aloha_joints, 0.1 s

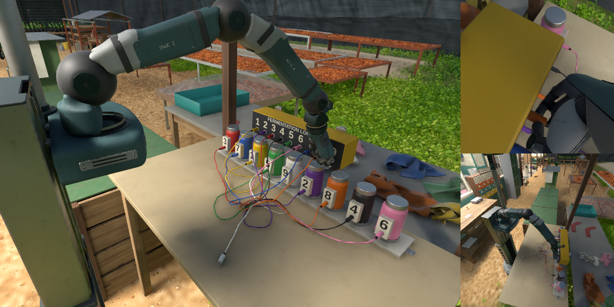R joints 10 65 70 32 85, 722 -80 1072, 24 57 -79, 7 -82 -57, 0, tips 14 36 104, 18 60 108, 5 40 64. Torso joints 925. Base. Camera 5 -672 1540, 46 76 -46, 85 -52 0
[0.172, 1.127, 1.224, 0.556, 1.484, 0.00, 0.014, 0.036, 0.104, 0.018, 0.060, 0.108, 0.005, 0.040, 0.064, 0.925, 0.000, 0.000, 0.000]

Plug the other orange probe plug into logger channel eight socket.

[0.178, 1.119, 1.233, 0.556, 1.472, 0.05, 0.014, 0.030, 0.106, 0.017, 0.063, 0.108, 0.005, 0.040, 0.064, 0.925, 0.000, 0.000, 0.000]
